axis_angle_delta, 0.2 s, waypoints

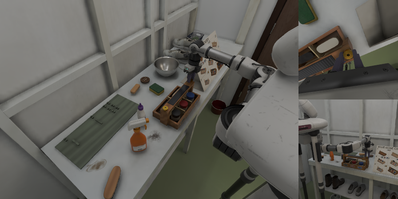R 655 -359 136, 0 0 -100, -7 -100 0, 27. Base. Camera 205 398 795, 53 -47 -70, -68 -73 -3

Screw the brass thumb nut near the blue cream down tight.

position: 0.0 0.0 0.0; rotation: -0.03 -0.02 -1.00 23.0; gripper: 0.0
base: 0.0 0.0 0.0
